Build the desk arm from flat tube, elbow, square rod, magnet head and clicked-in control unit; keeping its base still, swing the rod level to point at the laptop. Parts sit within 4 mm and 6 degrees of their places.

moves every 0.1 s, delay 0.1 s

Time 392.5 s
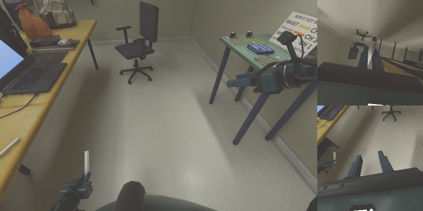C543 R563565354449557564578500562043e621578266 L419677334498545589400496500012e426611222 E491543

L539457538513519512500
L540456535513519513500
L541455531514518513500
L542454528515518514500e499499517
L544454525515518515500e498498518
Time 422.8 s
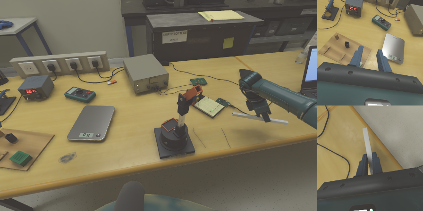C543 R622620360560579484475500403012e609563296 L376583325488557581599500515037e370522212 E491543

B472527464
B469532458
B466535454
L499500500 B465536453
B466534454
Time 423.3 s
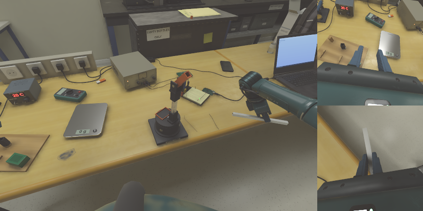C543 R622620361560579485475500403012e609563294 L376583325488557581599500515037e369522213 E491543

B469531459
B473527464
B479521471
B486515480
B493507490
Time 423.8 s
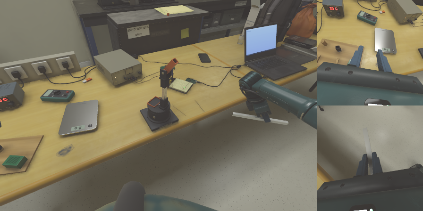C543 R622619361560579485475500403012e609563297 L376583325488557581599500515037e371522213 E491543

hold
hold
hold
hold
hold
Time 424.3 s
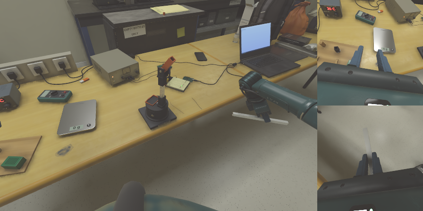C543 R622620361560579484475500403012e609563298 L376583325488557581599500515037e371522213 E491543

hold
hold
E510492
E530477
E547465
E547465
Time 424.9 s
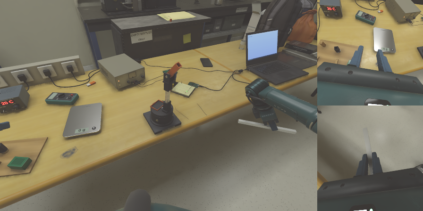C539 R634621348558579479466500406012e615564287 L385584335496557582600500505037e370523224 E497539

hold
hold
hold
hold
hold
hold
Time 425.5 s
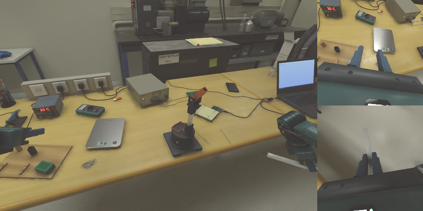C535 R646623332555579473456500410012e620566274 L397586347505557582600500494037e370525238 E503534

hold
R489492503505498506500 L497511502498505496508
R479483507511497511500 L493520504497509491500
R474479508513496514500 L487523507501508489500
R474479508512496514500 L484521510506505489500
R474479508512497514500 L483521511507503490500e500509519
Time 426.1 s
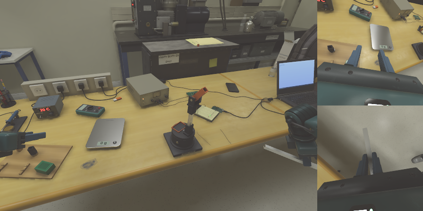C535 R636615335541591490460508409012e626562267 L393594350522554581598486483045e370524244 E503534

R469475510514497517500 L475523512509497493500e497526510
R464472511516497520500 L468526515511490497500
R465471510515497520500 L468526514509486500500
R472477508512498516500 L474522510504486502500
R478483507509499513500 L478518505500488504500
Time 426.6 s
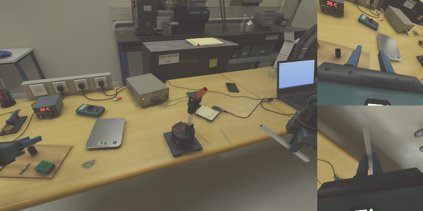C535 R619601341511598516460519410012e631559260 L378606356511541591598483496045e369541246 E503534

R481484506508500512500 L480516503498489504500
R480483505508500512500 L480516502498488504500
R478482506509499513500 L481517501496489505500
R477480507509500514500 L482519499493489505500
R476479507509500514500 L483519499491490505500
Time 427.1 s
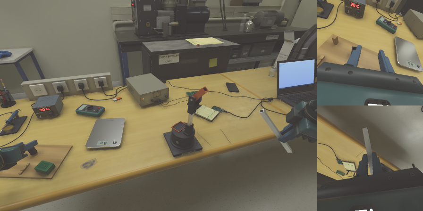C535 R608592344489594532455524414012e632558256 L368615357489546588598491517045e370548247 E503534

R473476507510500516500 L483519498491490505500
R466468509513500521500 L484518498491491504500
R460461511515501526500 L487515497492493503500
R456458512515502528500 L493508498496496502500
R456457512515503529500
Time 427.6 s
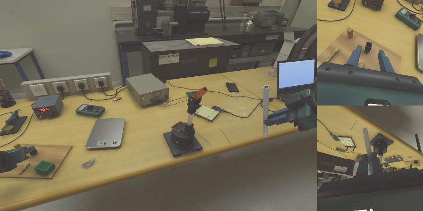C535 R589574349456573553444523420012e633558252 L361623356474556579595500531045e371552250 E503534

R456456511515503529500
R457454511514503529500
R457454511514504529500
R459455510513504528500
R461458510512504526500
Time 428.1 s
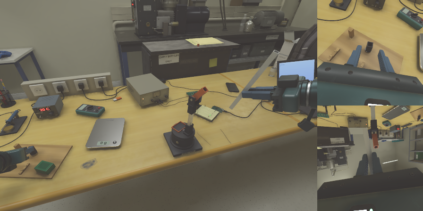C535 R566550355433527570430509429012e630566254 L361623356474556579595500531045e371552250 E503534

R466466510511504522500
R474485510507503515500
R483501510504501508500
R492505506
hold
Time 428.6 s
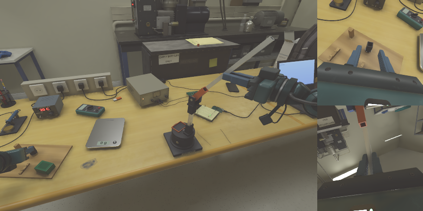C535 R554543360433502574426500433012e624574260 L361623356474556579595500531045e371552250 E503534

L500500500
hold
R500501501499500500500
R500501504498501499500
R500502506497501499500
R499503505
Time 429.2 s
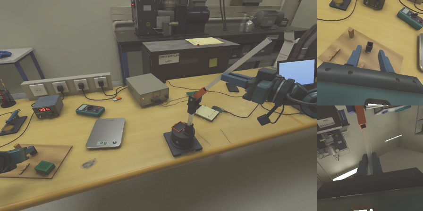C535 R554543361433504575425500433012e624573261 L361623356474556579595500531045e371552250 E503534

R498504503
R498504502
R498505502
R498505502
R498504502
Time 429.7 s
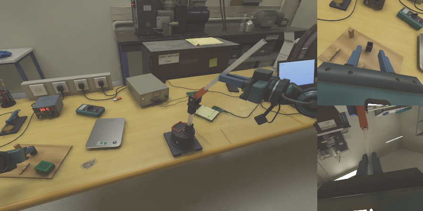C535 R553546363433505575425499433012e623574262 L361623356474556579595500531045e371552250 E503534

R499502501
hold
hold
R496508504
R492516508e494504505
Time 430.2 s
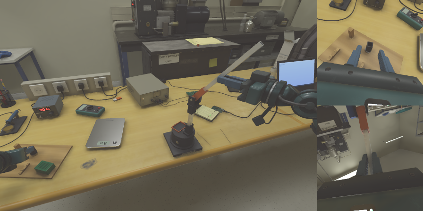C535 R553547363434505575425499434012e622575263 L361623356474556579595500531045e371552250 E503534

R491519510e493506505
R492517509e492507505
R494513506e493507504
R496508504
R498504502
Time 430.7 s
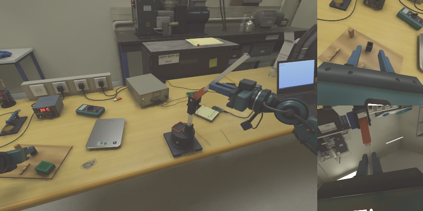C535 R549555368434505575425499434012e619579265 L361623356474556579595500531045e371552250 E503534

hold
hold
R500502500
R500501500500500500517
R500500500
hold
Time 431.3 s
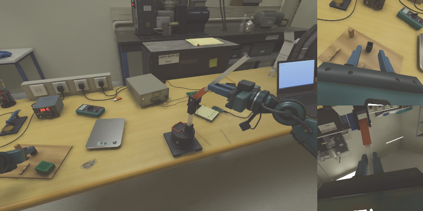C535 R549555368434504575425499434024e619579265 L361623356474556579595500531045e371552250 E503534

hold
hold
hold
R509500491 L499505505
R518498481500500499500 L498510509
R523495477505502493500 L498511509
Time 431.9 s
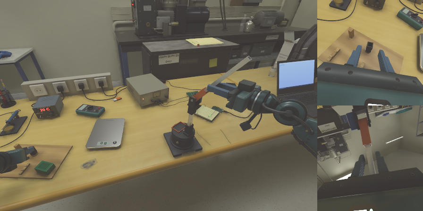C535 R551555365434505575425499434029e622577260 L360625358474556579595500531045e372555252 E503534

R522491479510503485500 L498508507
R519488485513504479500 L498505504
R516486490515505475500
R515486492516505473500
R515486492516505473500
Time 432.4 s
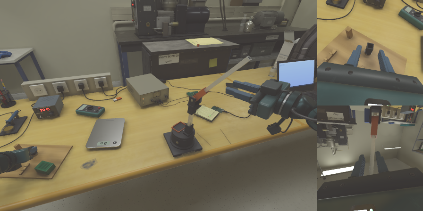C535 R562549356442510581427538443029e631567250 L359628360474556579595500531045e373558253 E503534

R515486493514504473500
R515485493513504472500
R515485492513503471500
R515486492512503471500e508475489
R515486492511503470500
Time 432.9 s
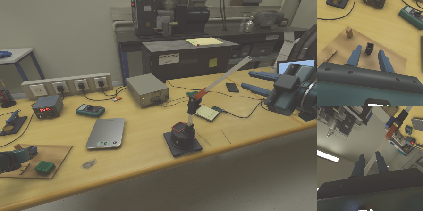C535 R570541352454516587457582463029e635555245 L359628360474556579595500531045e373558253 E503534

R515485492510502470500
R515485492509502470500
R515485492509501470500
R516486492508501470500
R516485491507501469500
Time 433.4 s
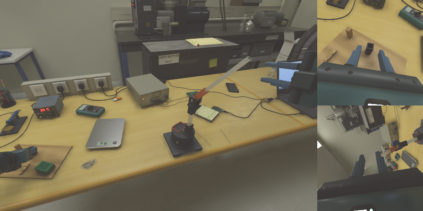C535 R578534348468522592508598480029e638545239 L359628360474556579595500531045e373558253 E503534

R515485491505500469500
R516485492504500469500
R516485492504500468500
R516485491503499468500
R516485491502498468500
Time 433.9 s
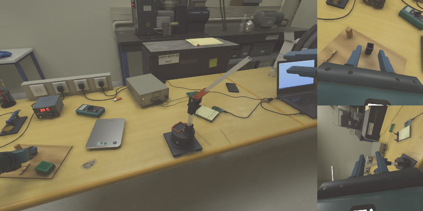C535 R586526343483528594561578488029e638541238 L359628360474556579595500531045e373558253 E503534

R516485491501498469500
R516485491500498469500
R516484491499497468500
R516484491498497468500
R515486491498497470500
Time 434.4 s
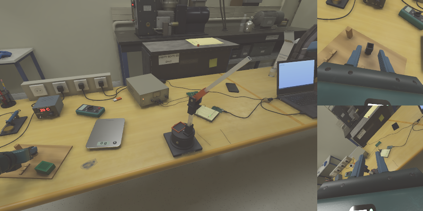C535 R595517338497534594595531492029e638541241 L359628360474556579595500531045e373558253 E503534

R512489493498497477500
R508492495498498484500
R504496498498499491500
hold
hold
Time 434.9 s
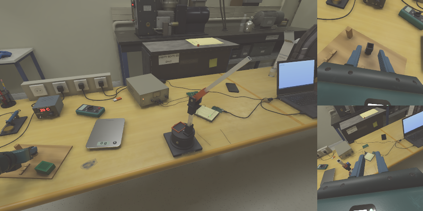C535 R599513335505538592600499495029e637541244 L359628360474556579595500531045e373558253 E503534

R500500500
L500501501
L499506505
L497511509
L497513512
L496512512
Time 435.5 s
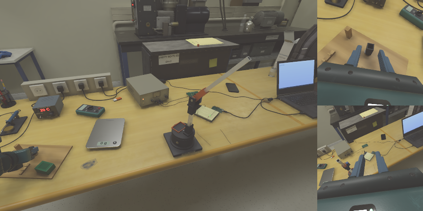C535 R599513335505538592600500495029e637541244 L358631363474556579595500531045e375562256 E503534

L497512511
L497511510500499500500
L498507506
hold
hold
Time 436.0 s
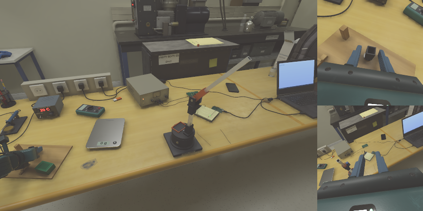C535 R599513335505538592600500495029e637541244 L357636367473556579595500532045e377567261 E503534

L500500500500500500460
L500500500500500500460
L500500500500500500460
hold
hold
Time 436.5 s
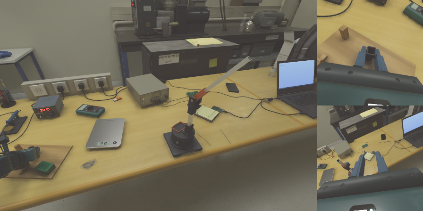C535 R599513335505538592600500495029e637541244 L357636367473556579595500532019e377567261 E503534

hold
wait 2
L500485500
L502470500500500499500
L509459500504501494500
L518458500509502489500
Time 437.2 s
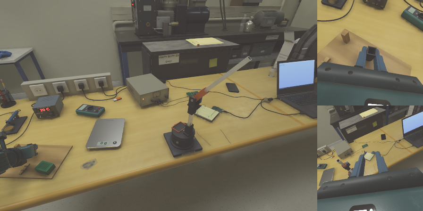C535 R599513335505538592600500495029e637541244 L358627367474555579595498532019e374559258 E503534

L526462499513503484500
L531466499515504480500
L532468499514505479500
L532470499513505478500e498504482
L534470499512506477500
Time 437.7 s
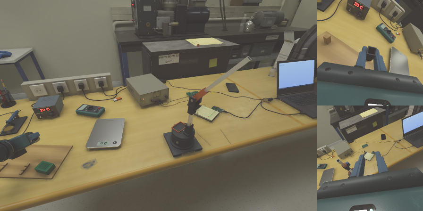C535 R599513335505538592600500495029e637541245 L373608367496540592590462520019e371556248 E503534

L537469498510507475500
L540464497509508473500
L544462496508510472500
L547462496506511471500
L549463496504513471500
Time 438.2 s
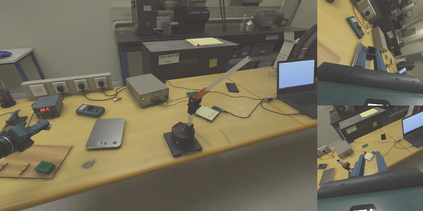C535 R599513335505538592600500495029e637541245 L396591365526520595563422499019e373565240 E503534

L551463496502514471500
L553463495500514472500
L555464494499515472500
L555466494497516474500
L555467494496516476500
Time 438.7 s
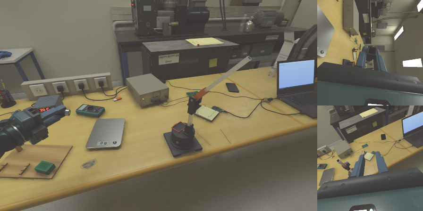C535 R599513335505538592600500495029e637541245 L424572362554498584513402489019e375570244 E503534

L556468493495516478500
L557469493494515479500
L556470493493515480500
L556472493493515482500
L556473493493515484500
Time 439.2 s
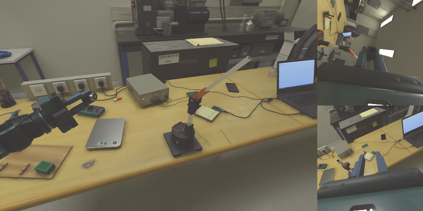C535 R599513335505538592600500495029e637541245 L457554358573479565469405504019e380574258 E503534

L557473493493514485500
L557474493492513487500
L557476493492513488500
L557477493493512489500
L557478494493511490500
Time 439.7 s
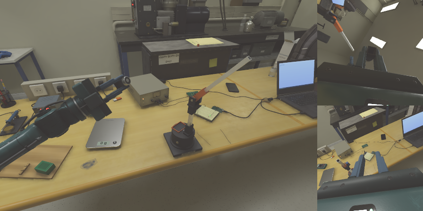C535 R599513335505538592600500495029e637541245 L484541355580469551452416524019e391577277 E503534

L557478494494510491500
L558479494494510492500
L558480494494509493500
L557481495495508494500
L558482495495507495500
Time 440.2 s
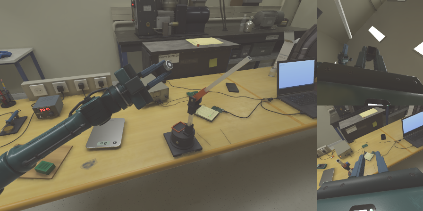C535 R599513335505538592600500495029e637541245 L515530351583461539445428543019e412579295 E503534

L557483495495506495500
L557484495496506496500
L558484496496505496500
L559485496497504497500
L558486496497503498500
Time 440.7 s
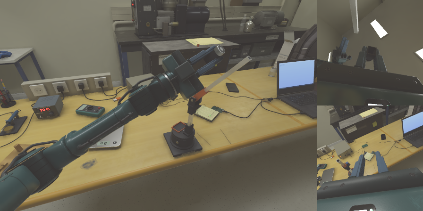C535 R599513335505538592600500495029e637541245 L546520348584456532445437555019e441577305 E503534

L557487496498502498500
L551490498498502499500
L533501503
L514511508499500500500
L503512508
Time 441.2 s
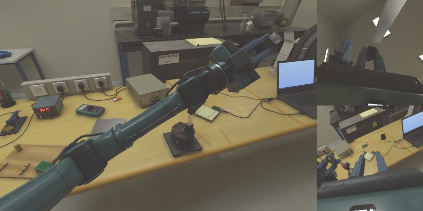C535 R599513335505538592600500495029e637541245 L570516348584455530447440559019e461574305 E503534

hold
hold
hold
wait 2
L500500501
L500500502
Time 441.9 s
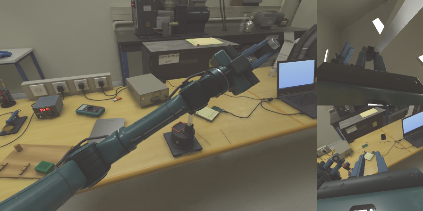C535 R599513335505538592600500495029e637541245 L570519349584455530446440559019e462575305 E503534

hold
hold
hold
L495502503500499500500
L491504505501498500500
L492505505
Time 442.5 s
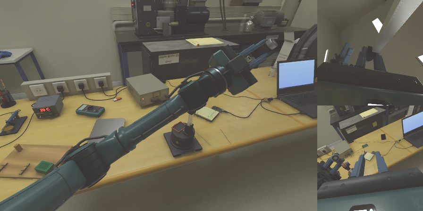C535 R599513335505538592600500495029e637541245 L568519350584455531446440558019e461576305 E503534

L496504503
L498504503
L498503502
L497504502
L497504502
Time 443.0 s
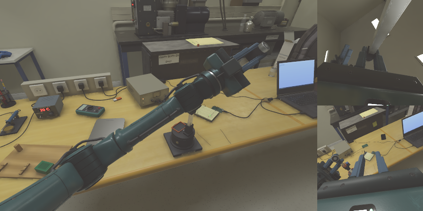C535 R599513335505538592600500495029e637541245 L567521352583454531445439558019e459577304 E503534

L499503502
L500501501
hold
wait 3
L500500499
hold
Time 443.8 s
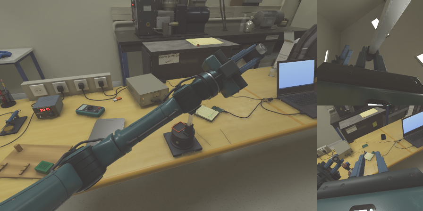C535 R599513335505538592600500495029e637541245 L566522352583454531445439558019e459577304 E503534

hold
hold
L497505503
L495511506
L494513507
L495510506
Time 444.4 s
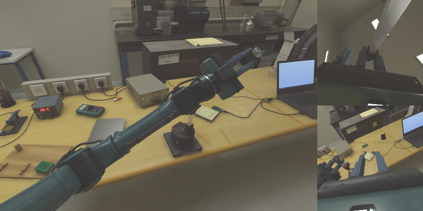C535 R599513335505538592600500495029e637541245 L565526354583454531445440558019e458579303 E503534

L496507505
L497505503
L498503502
hold
hold
hold
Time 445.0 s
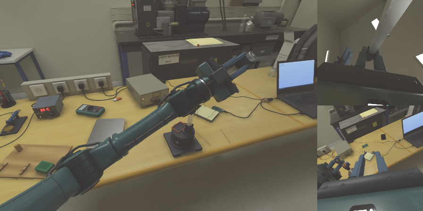C535 R599513335505538592600500495029e637541245 L563527355583454531445439558019e457579303 E503534

L500501500
L500500499500500500516
hold
hold
hold
hold
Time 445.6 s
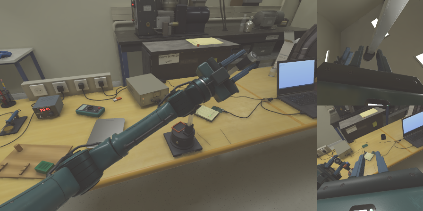C535 R599513335505538592600500495029e637541245 L563528355583454531445439558035e457580303 E503534

hold
L489506496
L476513492501499500531
L462522493502493504500
L453527495504486509500
L449532498505480514500
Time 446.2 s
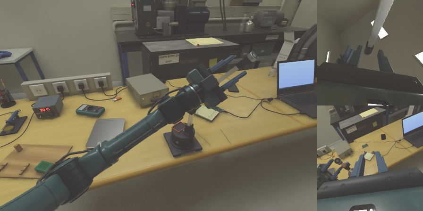C535 R599513335505538592600500495029e637541245 L551534352583457536444436553051e442588298 E503534

L447534501505476517500
L446534503505474519500e452508480
L445534503504474521500e453501482
L444534502503475522500
L444535502502476523500
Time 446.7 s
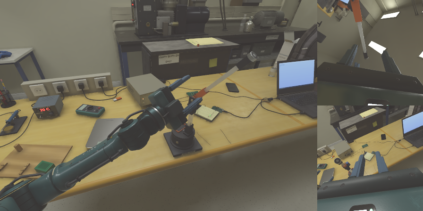C535 R599512335505538592600500495029e637541245 L523552352571479568453415523066e417591288 E503534

L444535502500477524500
L444536501498477525500
L444535501497478525500
L444534501496479525500
L443535500494479526500
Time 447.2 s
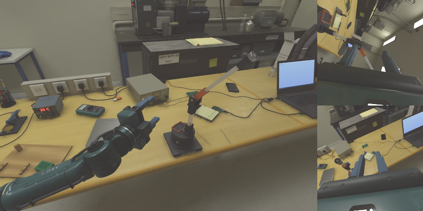C535 R599512335505538592600500495029e637541245 L493570352541506591488401512066e400586279 E503534

L442535499492479526500
L442534499490480526500
L443534498489481525500e488489496
L443534497487482526500
L443533496486482525500
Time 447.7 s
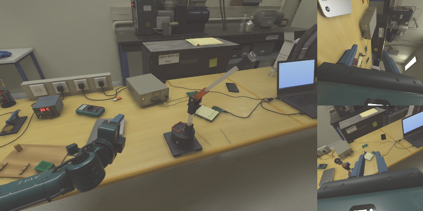C535 R599512335505538592600500495029e637541245 L463588351498530595526408530066e393581275 E503534

L442533496484482524500
L442533495483483524500
L444532494481483523500
L444532493480483522500
L445531493479484520500
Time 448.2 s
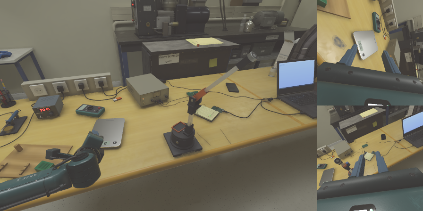C535 R599513335505538592600500495029e637541245 L432605348453547575545439566066e391579274 E503534

L445530492478484519500
L446530491477483518500
L448529492477484516500
L451528493479485513500
L457526495483488510500
